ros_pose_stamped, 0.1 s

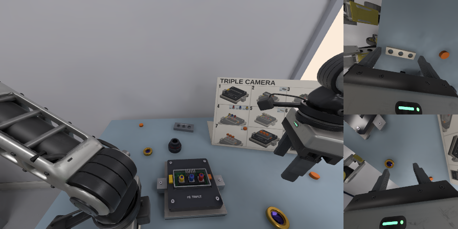R 275 -304 142, 1 0 -100, 83 -55 0, 64. L 225 64 27, 0 0 -100, 100 3 0, 100. Base. Camera 129 -11 385, 85 -10 -52, -12 -99 0
right_pose: {position: {x: 0.2747, y: -0.3042, z: 0.1416}, orientation: {x: 0.881, y: 0.473, z: 0.002, w: 0.002}}
right_gripper: {position: 0.0641}
left_pose: {position: {x: 0.2248, y: 0.0644, z: 0.0268}, orientation: {x: 0.697, y: 0.717, z: -0.001, w: 0.001}}
left_gripper: {position: 0.1000}
base: {forward: 0.0000, left: 0.0000, turn_left: 0.000}

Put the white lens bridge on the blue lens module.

right_pose: {position: {x: 0.2746, y: -0.3042, z: 0.1417}, orientation: {x: 0.881, y: 0.473, z: 0.002, w: 0.002}}
left_pose: {position: {x: 0.2247, y: 0.0643, z: 0.0150}, orientation: {x: 0.697, y: 0.717, z: -0.001, w: 0.002}}
